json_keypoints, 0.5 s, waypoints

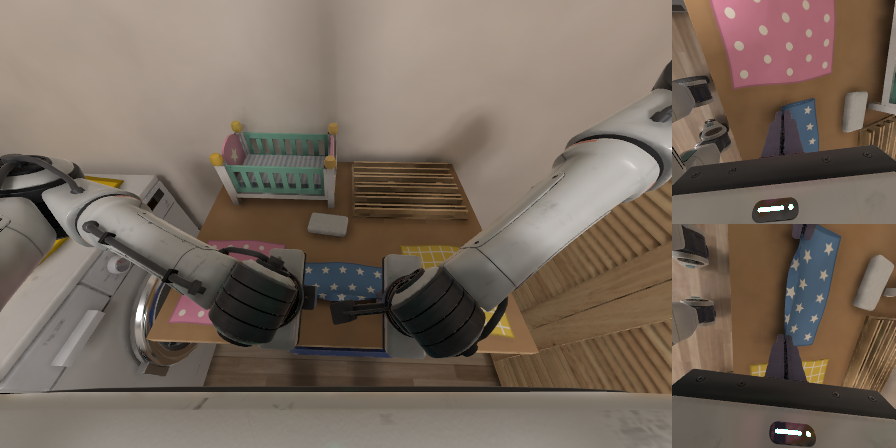R 304 -95 15, 37 -2 -93, 93 -6 37, 3. L 315 71 15, 38 -2 -93, 93 -5 38, 3. Base. Head 0 52. Camera 145 0 465, 62 0 -79, 0 -100 0
{"right": {"points": [260.3, -92.9, 126.2, 294.0, -94.5, 10.5, 314.9, -95.8, 18.8]}, "left": {"points": [270.2, 73.3, 126.6, 326.1, 70.6, 19.8, 304.7, 71.7, 11.1]}, "base": [0.0, 0.0, 0.000], "head": [0.000, 0.908]}

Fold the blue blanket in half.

{"right": {"points": [260.4, -92.8, 127.1, 287.9, -95.1, 8.9, 320.9, -97.0, 22.0]}, "left": {"points": [270.3, 72.9, 127.4, 332.1, 70.2, 23.0, 298.7, 71.9, 9.4]}}
